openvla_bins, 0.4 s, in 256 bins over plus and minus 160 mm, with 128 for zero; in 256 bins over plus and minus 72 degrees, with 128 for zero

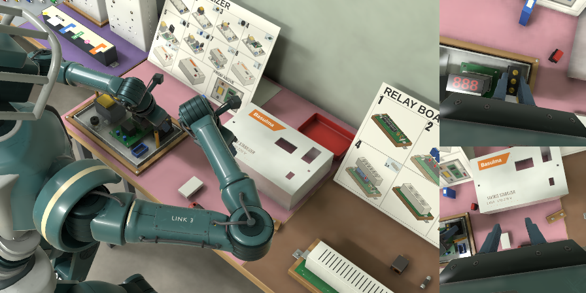R 8 1 1372, 28 36 89, 75 50 -44, 51. L -166 -63 1595, 28 37 89, 73 51 -45, 21. Base. Camera 1214, 0 -65 -76

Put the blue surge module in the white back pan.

128 128 128 128 128 128 119 128 129 129 128 128 128 77 128 128 128
